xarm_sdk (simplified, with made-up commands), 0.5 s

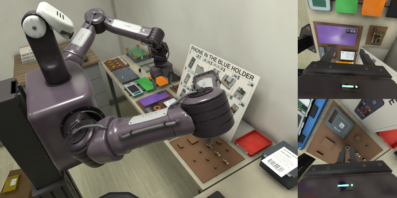R 508 -183 44, 0 0 -100, 71 -71 0, 12. L 527 222 97, 0 0 -100, 100 0 0, 81. Base. Camera 75 -651 723, 31 75 -58, 88 -45 -11
right.set_servo_cartesian([507.5, -182.9, 44.2, 179.8, 0.0, 44.8])
right.set_gripper_position(95)
left.set_servo_cartesian([527.2, 222.1, 96.6, -179.7, 0.0, 89.9])
left.set_gripper_position(626)
base.move(0.0, 0.0, 0.0)

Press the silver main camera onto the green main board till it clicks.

right.set_servo_cartesian([507.9, -183.8, 29.3, 179.8, 0.0, 44.8])
left.set_servo_cartesian([527.1, 222.2, 96.5, -179.7, 0.0, 89.9])
base.move(0.1, 0.0, 0.0)
